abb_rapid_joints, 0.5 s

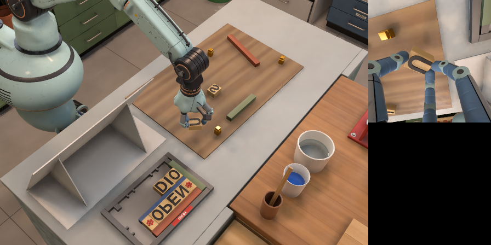R joints 87 53 68 8 60 138, 14 -635 80, -1 1 -100, -65 76 1, 30, tips 0 -47 146, 8 7 147, -9 6 147. Torso joints 279. Base. Camera -647 -1108 1116, 49 37 -79, 61 -80 1
MoveAbsJ [86.9,53.1,67.7,8.5,59.8,138.2], vmax, fine, tool0;
g_MoveTo 29.9;
Set_thumb [0.0,-46.6,145.7];
Set_index [8.4,6.7,147.0];
Set_middle [-9.4,6.5,146.6];
Set_torso [279.5];
Set_base [0.0,0.0,0.0];

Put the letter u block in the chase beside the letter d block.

MoveAbsJ [94.1,57.2,60.1,8.0,63.8,83.5], vmax, fine, tool0;
g_MoveTo 15.4;
Set_thumb [0.0,-35.5,143.7];
Set_index [8.8,0.4,145.6];
Set_middle [-9.8,-0.7,145.0];
Set_base [0.0,-0.1,0.0];
